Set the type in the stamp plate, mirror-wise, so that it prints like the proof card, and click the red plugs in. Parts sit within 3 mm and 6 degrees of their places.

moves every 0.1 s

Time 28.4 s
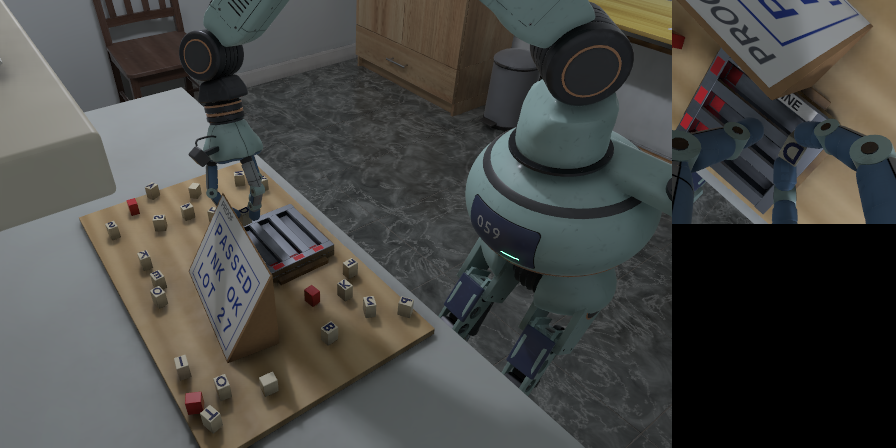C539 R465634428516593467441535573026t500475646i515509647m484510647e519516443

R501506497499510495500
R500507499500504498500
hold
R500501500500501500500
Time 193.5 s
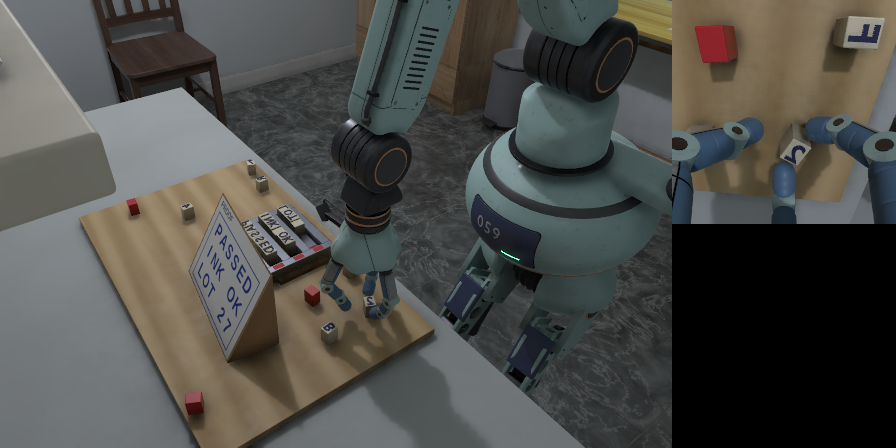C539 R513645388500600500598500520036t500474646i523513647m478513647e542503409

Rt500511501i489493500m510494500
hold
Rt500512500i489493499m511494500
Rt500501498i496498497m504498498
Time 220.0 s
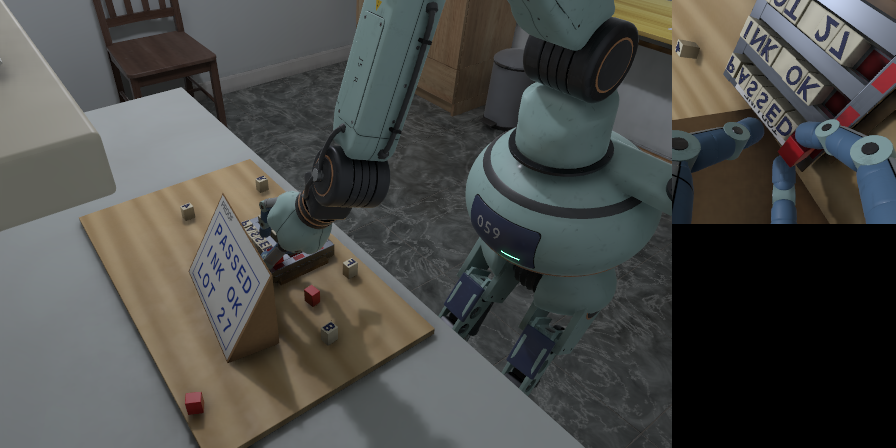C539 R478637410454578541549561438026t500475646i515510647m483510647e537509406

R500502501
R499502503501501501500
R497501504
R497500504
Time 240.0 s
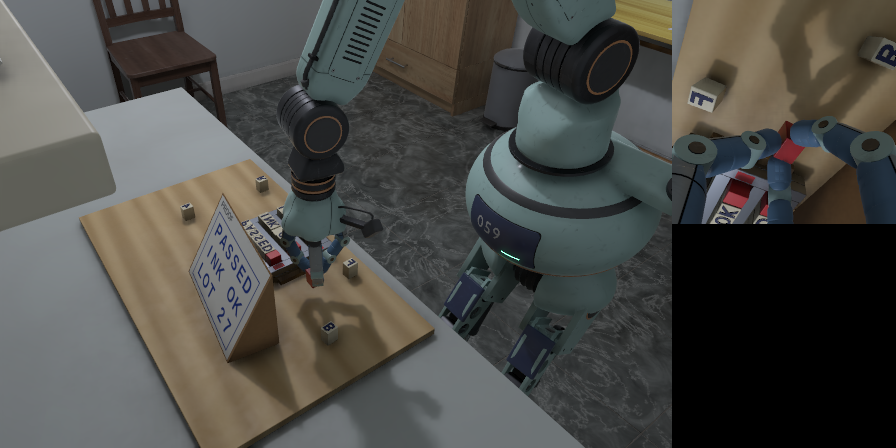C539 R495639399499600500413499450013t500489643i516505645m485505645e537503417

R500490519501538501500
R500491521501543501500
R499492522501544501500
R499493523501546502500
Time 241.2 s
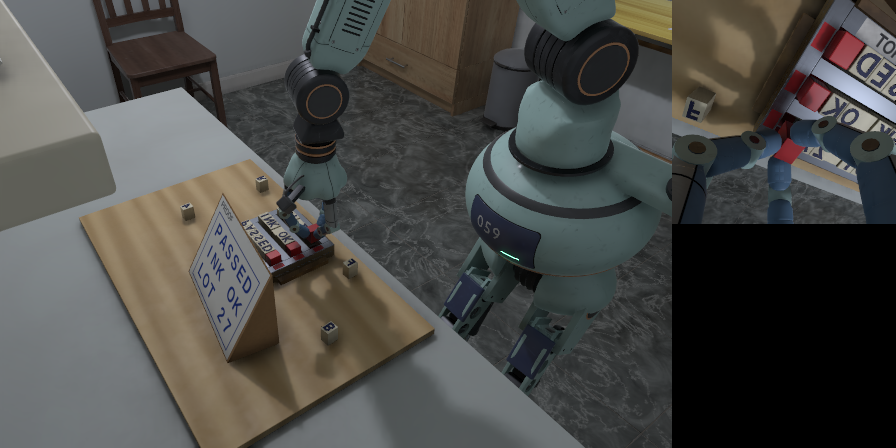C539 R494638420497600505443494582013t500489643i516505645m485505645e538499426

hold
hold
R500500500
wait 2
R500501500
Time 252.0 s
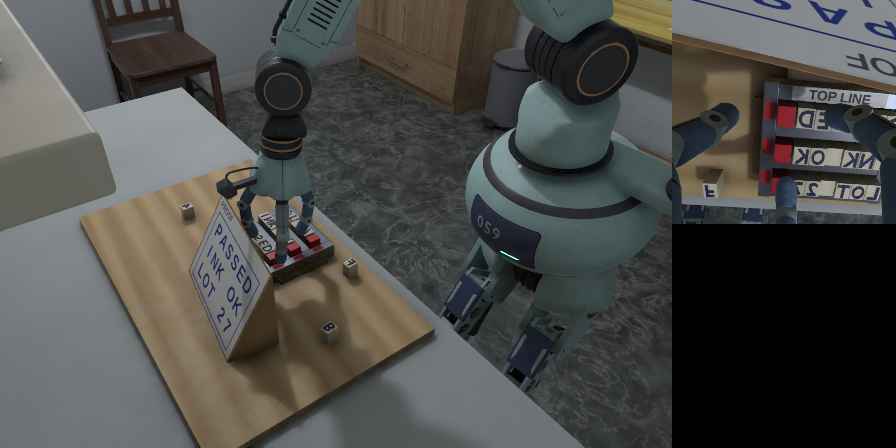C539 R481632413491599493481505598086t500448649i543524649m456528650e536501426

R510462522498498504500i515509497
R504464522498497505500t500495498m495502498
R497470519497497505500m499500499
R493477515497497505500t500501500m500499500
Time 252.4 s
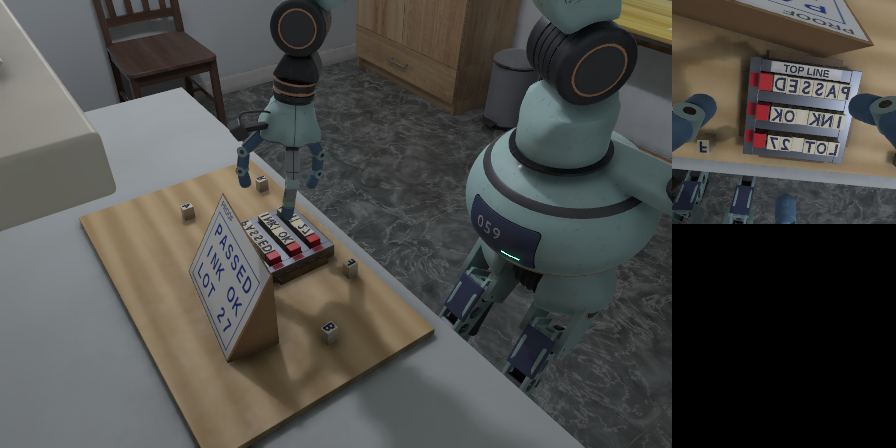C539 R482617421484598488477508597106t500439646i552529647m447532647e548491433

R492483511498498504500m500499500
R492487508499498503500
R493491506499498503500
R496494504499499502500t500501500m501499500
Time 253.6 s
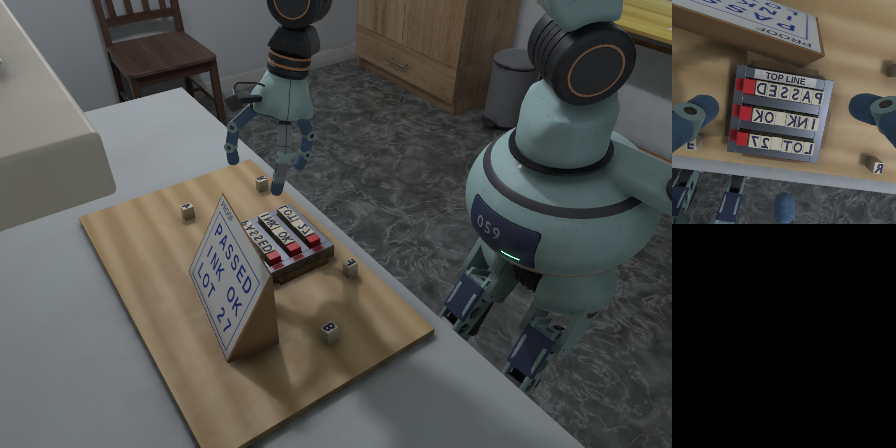C539 R478611425479597485473509596104t500440647i552529647m448530647e552489436

hold
hold
hold
hold
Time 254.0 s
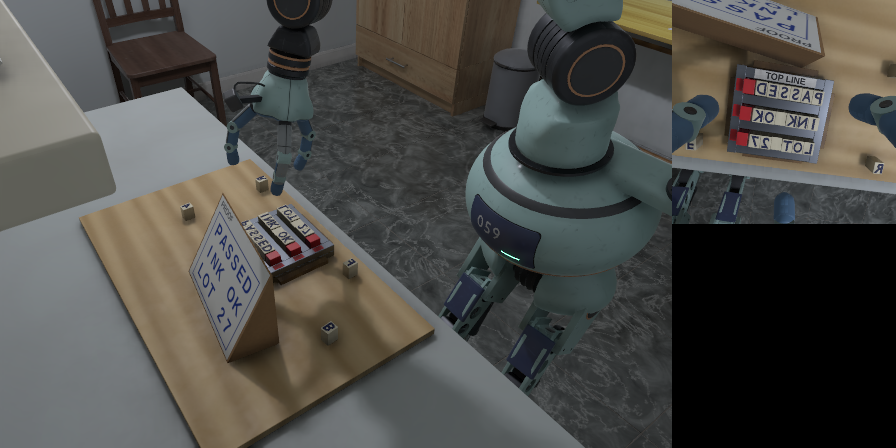C539 R478611425479597485473509596104t500440647i552529647m448530647e552489436

done
